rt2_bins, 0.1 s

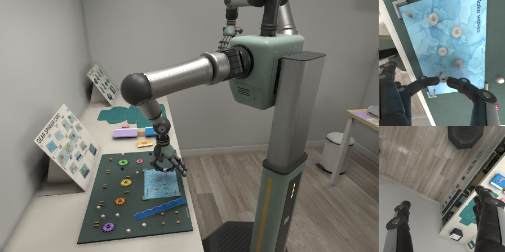R 557 -404 487, 0 0 -100, 0 100 0, 126, tips 0 -75 145, 23 74 147, 0 74 147, -23 74 147. L 268 376 44, -3 -3 -100, 78 63 -4, 12, tips 0 18 129, 23 -91 138, 0 -12 131, -23 -91 138. Base. Camera -521 988 744, 65 -63 -42, -69 -72 1

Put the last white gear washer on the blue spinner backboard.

0 128 128 128 128 128 128 0 128 128 128 128 128 128 128 128 128 128 128 128 128 126 127 128 128 129 255 128 128 128 128 128 128 128 128 128 128 128 128 128 128 128
